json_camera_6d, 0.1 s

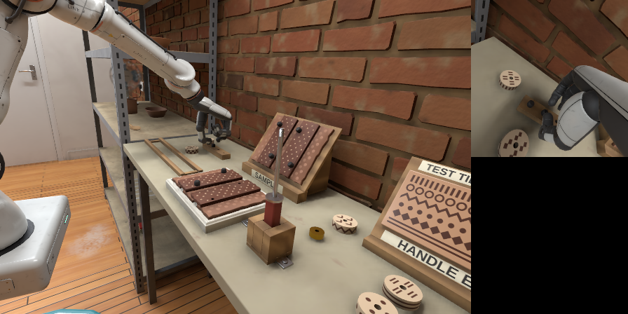R -82 -52 999, -1 94 35, 84 -19 51, 7, tips 24 46 154, 25 87 156, 9 61 105, -14 57 93, -30 56 85. Base. Camera 324, 5 -94 -34
{"arm": {"position": [-0.082, -0.052, 0.999], "rotation": [-0.545, -0.302, 0.782, 0.838, -0.186, 0.512], "gripper": 0.007, "thumb": [0.024, 0.046, 0.154], "index": [0.025, 0.087, 0.156], "middle": [0.009, 0.061, 0.105], "ring": [-0.014, 0.057, 0.093], "little": [-0.030, 0.056, 0.085]}, "base": [0.000, 0.000, 0.000]}

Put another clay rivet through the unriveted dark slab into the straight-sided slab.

{"arm": {"position": [-0.083, -0.043, 1.003], "rotation": [-0.544, -0.303, 0.782, 0.839, -0.187, 0.511], "gripper": 0.007, "thumb": [0.025, 0.046, 0.154], "index": [0.025, 0.087, 0.156], "middle": [0.009, 0.061, 0.104], "ring": [-0.014, 0.057, 0.093], "little": [-0.030, 0.056, 0.085]}, "base": [0.000, 0.000, 0.000]}
